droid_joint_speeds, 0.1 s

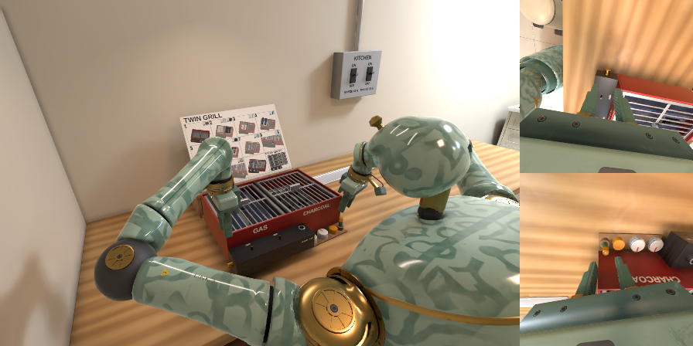R joints 122 47 -93 126 123 -101 93, 477 -158 107, 24 8 -97, -30 95 0, 32. L joints 124 56 -84 110 158 -134 16, 473 268 178, 0 -1 -100, 100 -1 0, 28. Torso joints 194. Base. Camera -81 432 606, 81 -40 -43, -46 -89 -4

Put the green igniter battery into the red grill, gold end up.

[-0.10, 0.00, -0.02, -0.01, -0.12, 0.05, -0.02, 0.71, 0.00, 0.00, 0.00, 0.00, 0.00, 0.00, 0.00, 0.75, 0.000, 0.000, 0.000, 0.00]
